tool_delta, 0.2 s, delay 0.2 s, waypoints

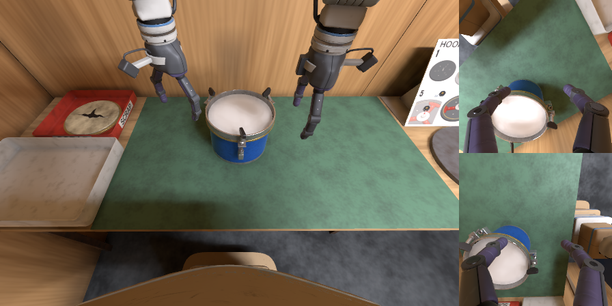R 163 282 312, 1 100 -1, -7 -1 -100, 91, tips 0 -56 146, 0 52 147. L -121 283 348, 0 100 0, -80 0 60, 91, tips 0 56 146, 0 -51 147. Base. Head 0 53. Camera 527, 0 80 59, 100 0 0

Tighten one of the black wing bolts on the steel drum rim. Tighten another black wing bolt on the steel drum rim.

R443451526501500473471t500512500i500481500 L452500534500499472471t500488500i500519500 B500499500 E501500
